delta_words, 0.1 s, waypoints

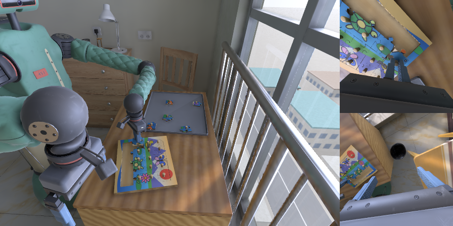R -169 377 237, 0 100 0, -26 0 -96, 110. L -149 642 707, 0 100 0, -60 0 80, 10. Base. Camera 702, 1 56 83, 100 -2 0

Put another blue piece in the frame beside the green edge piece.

R right 0 tipaway 0 L down 11 away 1 ccw 1 tipleft 1 close 10 B500500500
